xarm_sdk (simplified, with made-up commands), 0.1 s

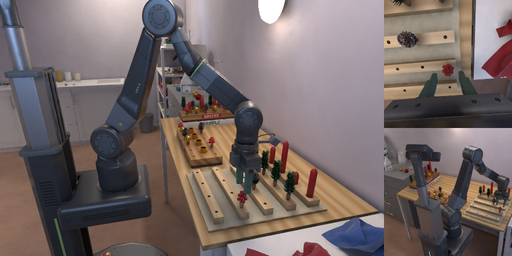R 457 -238 123, 0 0 -100, 1 -100 0, 46. Base. Camera 163 -826 550, 20 92 -35, 97 -22 -1
arm.set_servo_cartesian([456.8, -237.7, 123.1, -180.0, -0.1, 0.3])
arm.set_gripper_position(356)
base.move(0.0, 0.0, 0.0)

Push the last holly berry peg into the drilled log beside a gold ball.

arm.set_servo_cartesian([456.5, -237.6, 119.3, -180.0, -0.1, 0.3])
base.move(0.0, 0.1, 0.0)
